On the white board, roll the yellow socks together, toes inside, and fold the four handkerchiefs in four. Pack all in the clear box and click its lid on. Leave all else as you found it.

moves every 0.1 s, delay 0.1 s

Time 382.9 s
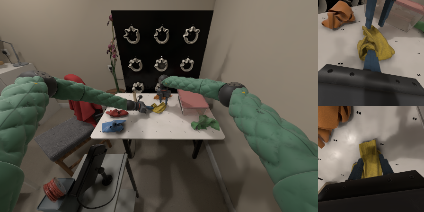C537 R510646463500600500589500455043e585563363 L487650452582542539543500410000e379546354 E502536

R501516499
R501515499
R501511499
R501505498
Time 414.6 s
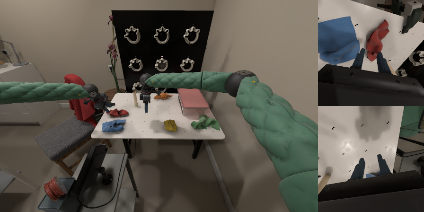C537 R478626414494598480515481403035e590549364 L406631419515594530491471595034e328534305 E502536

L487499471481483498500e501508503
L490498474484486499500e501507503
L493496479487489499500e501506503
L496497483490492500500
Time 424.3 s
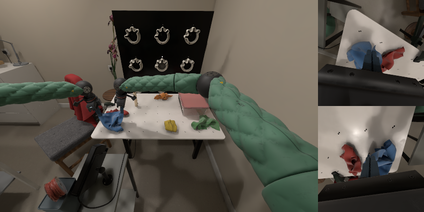C537 R435623412485599498516500401002e560548366 L399623403514599504475500597002e324535299 E502536

R510453497500494499500 L501453497500505500500
R513456498500497498500 L505456499499504501500
R516457499500500498500 L509458501499503501500e507486509
R521456500500502499500 L515456503500503501500e510483513
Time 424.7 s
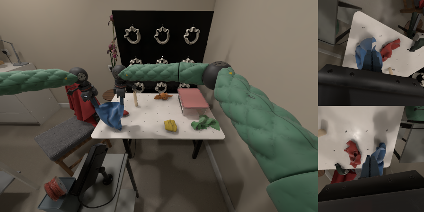C537 R441603411487599498520500402002e565538366 L401603403513599502481500598002e324531297 E502536

R526457502500503499500 L520456504500502501500
R529459502500503499500 L525459504500502502500
R531464503500502498500 L527463506500502502500
R532470504500502499500 L528470507500503501500
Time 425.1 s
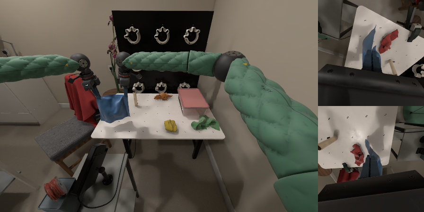C537 R450589413489599499516500401002e574528364 L409590406511599502483500599002e328524302 E502536

R533479505500502499500 L529479508499503501500
R535486507500503499500 L531487510e523488529
R538492508 L534492512500502501500e526487531
R543495511500502499500 L539494515
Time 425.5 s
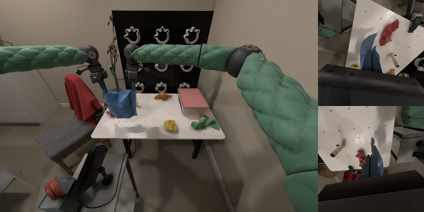C537 R466583416490599499513500401002e585525362 L423584411510599501487500599002e336518311 E502536

R547495515500502499500 L544495518501503500500
R550495517500502500500 L548495521
R550496518500502500500 L547496522500502500500
R550496518500502499500e523503494 L547497521500502501500
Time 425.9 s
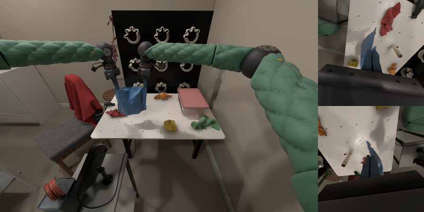C537 R483582423490599499510500401002e599525359 L439582419510600501490500599002e348514325 E502536

R547497518500502499500e519503495 L545496521500502501500
R540497515500502499500 L539496518501502500500
R535497513 L533497515501502500500
R526497509500502499500 L524498511501502500500
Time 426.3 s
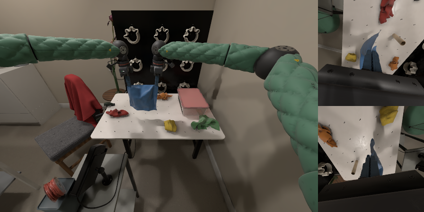C537 R499582430491600499508500400002e608525356 L455582427509600501492500600002e361513336 E502536

R517497506 L516497507500502500500
R508498502501502500500 L508498503
hold
hold
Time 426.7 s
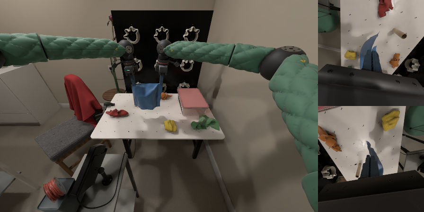C537 R504582431491600500505500400002e610525355 L459582429509600500494500600002e364512339 E502536

R501498499
hold
hold
hold
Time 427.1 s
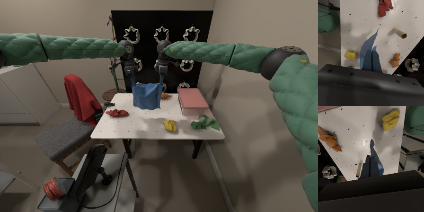C537 R504582432491600500505500400002e610525355 L459582429509600500494500600002e364512339 E502536

hold
hold
hold
hold
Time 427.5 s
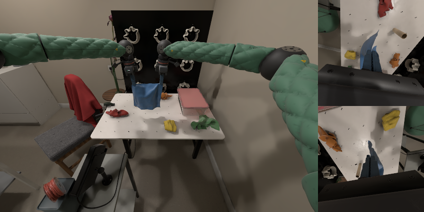C537 R504582432491600500505500400002e610525355 L459582429509600500494500600002e364513339 E502536

hold
hold
hold
hold
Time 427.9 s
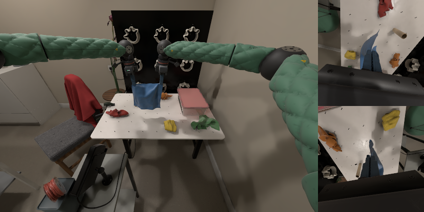C537 R504582432491600500505500400002e610525355 L459582429509600500494500600002e364513339 E502536

hold
hold
hold
hold
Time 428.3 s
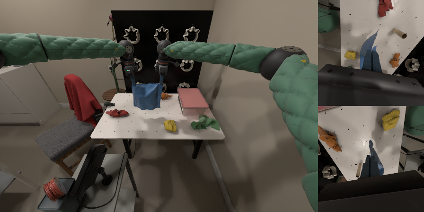C537 R504582432491600500505500400002e610525355 L459582429509600500494500600002e364513339 E502536

hold
hold
hold
hold
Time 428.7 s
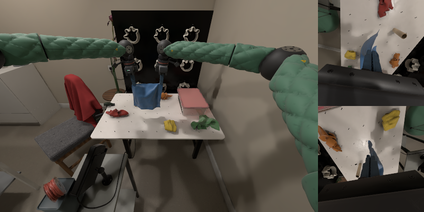C537 R504582432491600500505500400002e610525355 L459582429509600500494500600002e364513339 E502536

hold
hold
hold
hold
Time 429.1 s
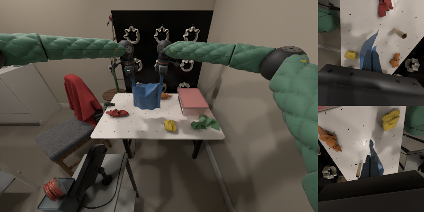C537 R504582432491600500505500400002e610525355 L459582429509600500494500600002e364513339 E502536

R501500501 L501500502500501501500
R502503505500501499500 L500503506e512503509
R502507510 L498507511500501501500
R502510514500501499500 L496510516500501501500
R503513518 L495513520
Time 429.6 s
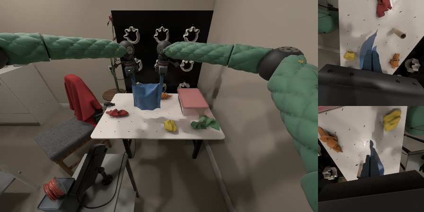C537 R504584435492600500504500400002e608526356 L458584433508600500495500600002e367513341 E502536

R503515520500501499500 L495515523501501501500
R503516521500502499500 L495514524501502501500
R503515520 L495514523
R503514518501501500500 L495513521501501501500
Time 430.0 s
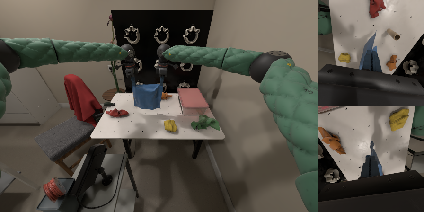C537 R505591445494600499502499400002e602530358 L455592443507600500498501600002e372517345 E502536

R503511516501501499500 L497511518501501501500
R503508512501502499500 L498508513500501501500
R502504507 L498504509500501501500
R502501503 L499501503
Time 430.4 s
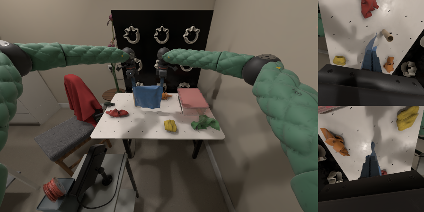C537 R505596450494600500501500400002e599533359 L454596449506600499499501600002e375520348 E502536

R501499500 L500499500501501501500
hold
hold
hold
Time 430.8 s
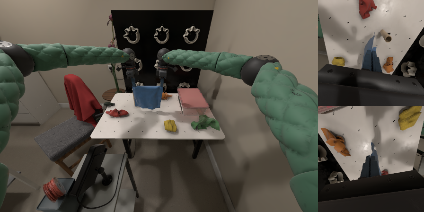C537 R505596451494600500501500400002e599533360 L454596450506600500500500600002e375520348 E502536

hold
hold
hold
hold
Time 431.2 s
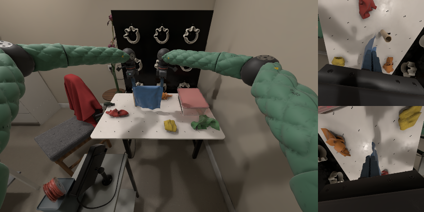C537 R505596451494600500501500400002e598533360 L454596450506600500500500600002e375520348 E502536

hold
hold
hold
hold
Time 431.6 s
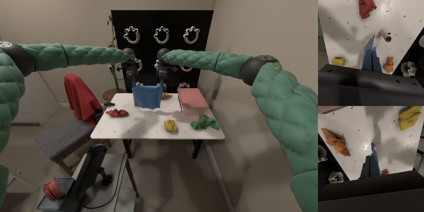C537 R505596451494600500501500400002e599533360 L454596450506600500500500600002e375520348 E502536

hold
hold
hold
hold
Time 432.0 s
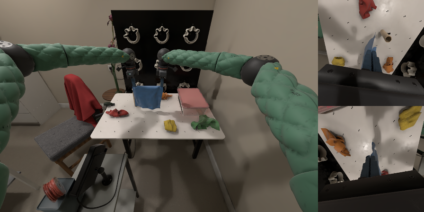C537 R505596451494600500501500400002e599533360 L454596450506600500500500600002e375520348 E502536

hold
hold
hold
hold
R502503493 L501503493
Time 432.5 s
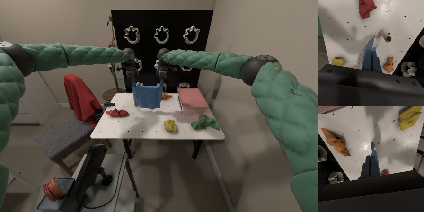C537 R505596451494600500501500400002e598533360 L454596450506600500500500600002e375520348 E502536

R501507486 L501508487
R501513479 L501513479
R501515475 L500515475
R502518473 L500517472
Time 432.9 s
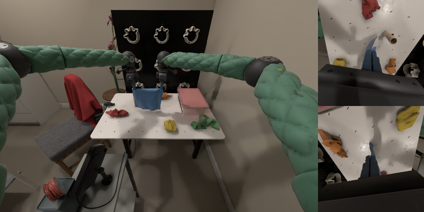C537 R505601443494600500500500400002e604535358 L454601443505600501500499600002e371522346 E502536

R501517473 L501517472
R501518472 L500517472e495508499
R501518473 L501517473e496507499
R501518474 L501517475
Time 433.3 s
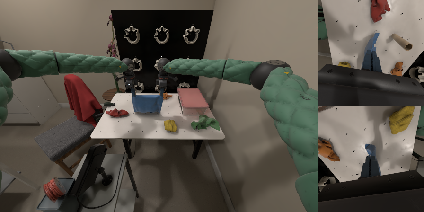C537 R505610432495600500501500400002e610537357 L454610431505600501500499600002e365523343 E502536

R501517477e501509501 L501517477
R501516479 L500517479
R501516480 L500517480
R501517481 L500517481
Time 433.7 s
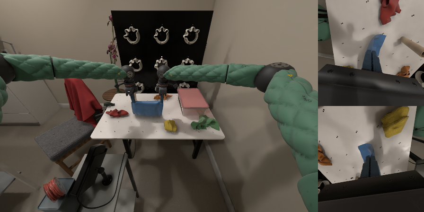C537 R505617424494600500500500400002e614540356 L454617424505600500500500600002e361525340 E502536

R501517483 L501516483
R502519483 L501518483
R502520483 L501519483
R501520483 L500520483
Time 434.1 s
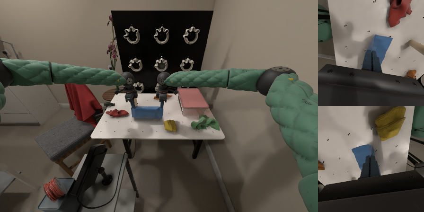C537 R506625418494600500500500400002e616543355 L454625418505600500500500600002e359528339 E502536

R501519484 L500519484
R501515487 L500515487
R501511491 L501511490
R501504495
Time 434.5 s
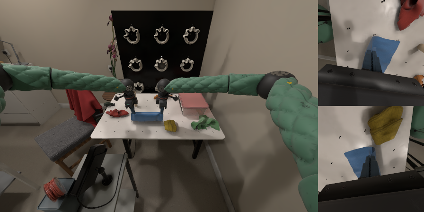C537 R506632413494600500500500400002e617547354 L454632413506600500500500600002e357531339 E502536

hold
hold
hold
R500502507 L499502506
R499507515 L498507514500499500500e513507511
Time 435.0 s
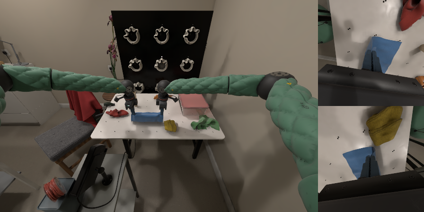C537 R505632413494600500500500400002e617547355 L454633413506600500500500600002e358532339 E502536

R497512523 L497512521
R496515527500499500500 L496514524
R496516527 L496516523
R497516523 L497516520
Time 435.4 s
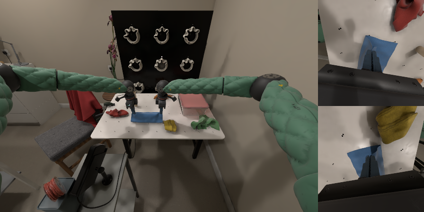C537 R504638423494600499501499400002e610552357 L452638421506600500499500600002e362535343 E502536

R498516519 L497517517
R499517516 L497516515
R499516513 L498516512
R499514511 L499513510
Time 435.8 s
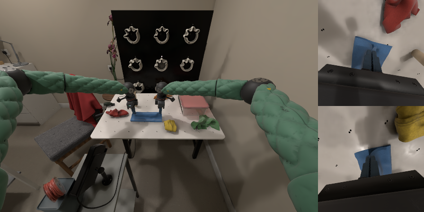C537 R502645431494600499502499400002e605557359 L451646429506600500499500600002e366540346 E502536

R499512508 L499511508
R500510506 L499510505
R500507504 L499507503
R501506503e486507504 L500505502
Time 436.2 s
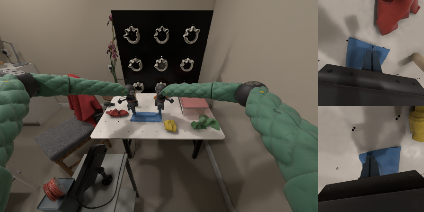C537 R502651434494600500502500400002e602560360 L450651432506600500499500600002e367543347 E502536

R501504502e488507503 L500503501
R501502501 L500502501
L500501500
hold
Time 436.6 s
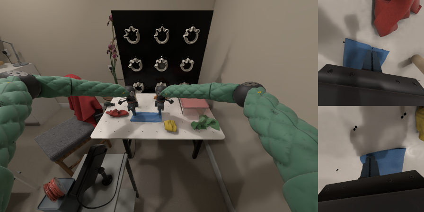C537 R502653435494600500501500400002e601560360 L450653433506600500499500600002e368544348 E502536

hold
hold
R501499500500500499515 L501498500500500501514
R501499502500500499518 L501498503500500501518
R501499504 L501498505
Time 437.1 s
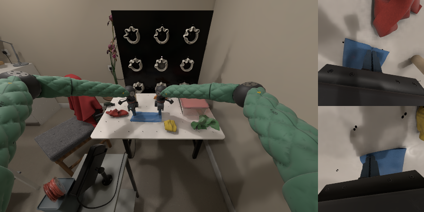C537 R502653436495600500502500400002e600560360 L450653433505600500499500600008e369544348 E502536

R501498505500500500526 L501498506500500500511
R500497505 L501497506
R500497504 L500497506
R500497503 L500496504
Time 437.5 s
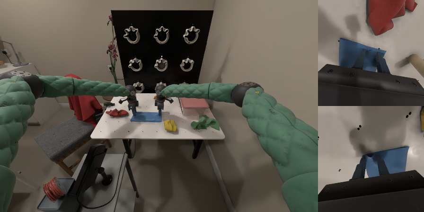C537 R502653438495600499502499400030e599560360 L450653436505600500499500600030e370545349 E502536

R501494502 L500494502
R501487501 L501487500
R501480499 L501479499
R501477499 L501473497e503492501
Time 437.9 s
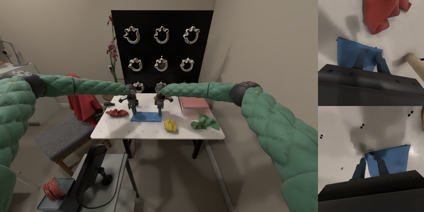C537 R502650439495600499502500400030e599558360 L450650437505600500499500600030e370543348 E502536

R501477499501499500500 L500473496e504492502
R499482498501493500500 L498475496500501501500e504493502
R498487497500487499503 L495479496500502501500
R496492496500483499500 L491481496500503501500
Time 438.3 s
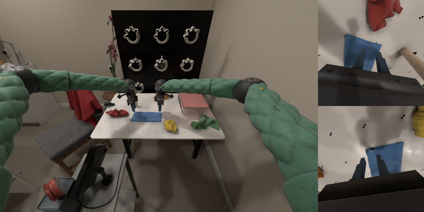C537 R501642439495600500508501400030e600555361 L449640436505600500500500600030e367537347 E502536

R493492496500482499505 L487483495500503501503
R491493494501481499500 L482483494500503502500
R490492493501481499500 L479483494500503502500
R490494493501482499500 L478484494500503501500
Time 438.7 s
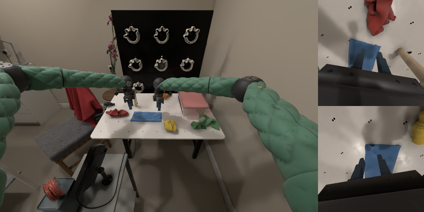C537 R498640437497600500533501406035e598553361 L443634434503600500504500600033e362534342 E502536

R489495493500482499503 L476486494500503501500
R487496493500482499500 L476488495500503501500
R487496493500482499500 L476489495500503502500
R488497493501482499500 L478491496500503502500
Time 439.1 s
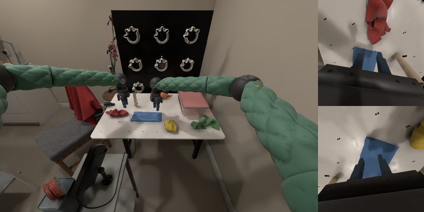C537 R493638435499600499556500417038e594553362 L434629433502600500508500600033e356532337 E502536

R489497494501482499503 L478492496500503502500e496501497
R489498494501482499500 L480493497500503501500e497502498
R488499494500482500500 L481494498500503500500e497503498
R487500494500482500500 L479495499500502500500
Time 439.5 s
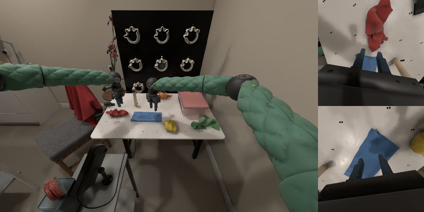C537 R489638433500600500575500434041e591553363 L425626432500600500513500599033e352531333 E502536

R486501495500482500504 L478495499500502500500
R486501495500482500500 L478495499500502500500
R486501495500482500500 L478496499500502500500
R486501495500482500500 L480496499500502501500
